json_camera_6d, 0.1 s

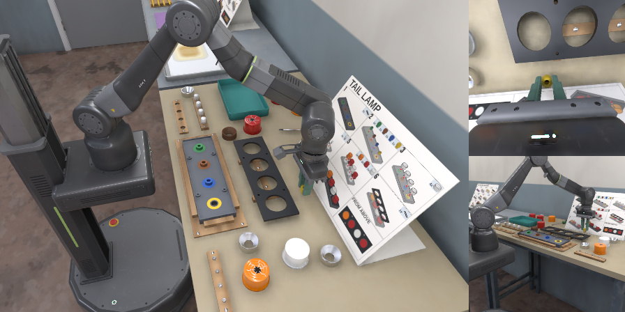R 195 87 947, 0 73 69, -25 -67 70, 21. Base. Camera 760, 0 -73 -69
{"arm": {"position": [0.195, 0.087, 0.947], "rotation": [-0.969, 0.171, -0.179, -0.247, -0.665, 0.705], "gripper": 0.021}, "base": [0.000, 0.000, 0.000]}

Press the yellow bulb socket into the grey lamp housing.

{"arm": {"position": [0.165, 0.068, 0.922], "rotation": [-0.969, 0.169, -0.180, -0.247, -0.665, 0.704], "gripper": 0.000}, "base": [0.000, 0.000, 0.000]}
